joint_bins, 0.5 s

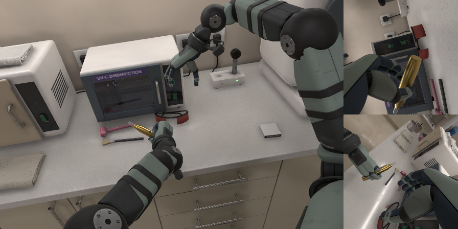R joints 153 4 -36 74 -71 -40 -4, 529 -266 248, -5 1 -100, 78 62 -3, 58, tips 13 4 105, 18 74 105, 3 75 105, -10 75 102. L joints 116 2 60 94 13 36 -99, 583 -155 99, 84 -4 -54, -13 95 -27, 17, tips 12 -23 104, 20 -52 105, 5 -52 106, -9 -35 47. Torso joints 679. Camera 150 226 642, 52 -57 -63, -79 -60 -10

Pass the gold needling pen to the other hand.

122 112 135 126 128 156 92 182 128 128 128 128 128 128 128 128 128 128 128 128 132 138 88 127 30 103 40 6 128 128 128 128 128 128 128 128 128 128 127 128 128
